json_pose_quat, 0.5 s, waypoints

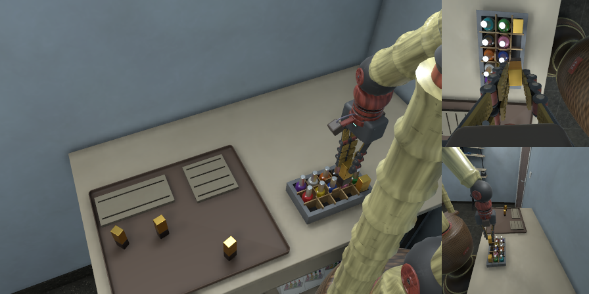R 400 42 196, -1 1 -100, -89 -46 0, 20. Base. Camera -233 344 1011, 65 2 -76, -1 -100 -3
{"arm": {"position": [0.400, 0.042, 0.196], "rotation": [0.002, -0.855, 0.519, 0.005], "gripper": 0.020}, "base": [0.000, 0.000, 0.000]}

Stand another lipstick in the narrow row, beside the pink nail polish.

{"arm": {"position": [0.413, 0.010, 0.149], "rotation": [0.000, -0.825, 0.564, -0.002], "gripper": 0.011}}
